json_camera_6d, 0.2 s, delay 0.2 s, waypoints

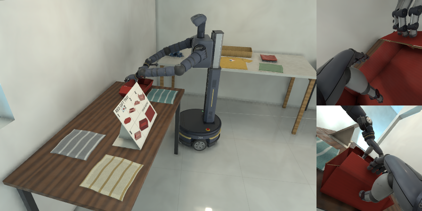R -150 -275 2153, -19 98 -12, -26 -16 -95, 61, tips 15 9 124, 21 84 125, 4 85 126, -12 85 121, -28 87 109. L -240 -197 2035, -22 72 65, 72 57 -39, 96, tips 16 12 123, 21 -105 125, 4 -106 125, -13 -107 121, -28 -104 102. Base. Camera 1703, -1 -87 -50
{"right": {"position": [-0.150, -0.275, 2.153], "rotation": [0.947, 0.149, -0.285, -0.260, -0.164, -0.951], "gripper": 0.061, "thumb": [0.015, 0.009, 0.124], "index": [0.021, 0.084, 0.125], "middle": [0.004, 0.085, 0.126], "ring": [-0.012, 0.085, 0.121], "little": [-0.028, 0.087, 0.109]}, "left": {"position": [-0.240, -0.197, 2.035], "rotation": [0.656, -0.384, 0.650, 0.721, 0.574, -0.388], "gripper": 0.096, "thumb": [0.016, 0.012, 0.123], "index": [0.021, -0.105, 0.125], "middle": [0.004, -0.106, 0.125], "ring": [-0.013, -0.107, 0.121], "little": [-0.028, -0.104, 0.102]}, "base": [0.000, 0.000, 0.000]}

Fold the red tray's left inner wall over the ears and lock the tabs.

{"right": {"position": [-0.151, -0.273, 2.154], "rotation": [0.948, 0.148, -0.280, -0.256, -0.164, -0.953], "gripper": 0.059, "thumb": [0.015, 0.009, 0.124], "index": [0.021, 0.084, 0.125], "middle": [0.004, 0.082, 0.126], "ring": [-0.012, 0.085, 0.121], "little": [-0.027, 0.088, 0.109]}, "left": {"position": [-0.274, -0.183, 2.055], "rotation": [0.563, -0.417, 0.713, 0.772, 0.575, -0.272], "gripper": 0.096, "thumb": [0.015, 0.012, 0.123], "index": [0.021, -0.106, 0.125], "middle": [0.004, -0.106, 0.125], "ring": [-0.013, -0.107, 0.121], "little": [-0.028, -0.104, 0.103]}, "base": [0.000, 0.000, -0.001]}
